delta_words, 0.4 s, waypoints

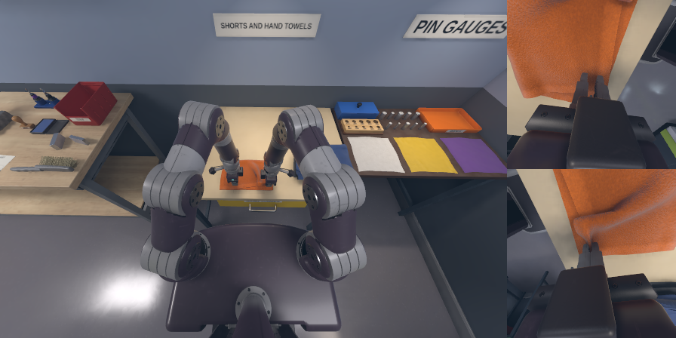R 79 768 392, 0 100 0, 0 0 100, 4. L -93 760 401, 0 100 1, 1 1 -100, 16. Base. Head 0 58. Camera 1592, 0 85 53, 100 0 0

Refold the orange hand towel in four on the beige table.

R down 7 tipaway 0 close 4 L right 0 B500500500
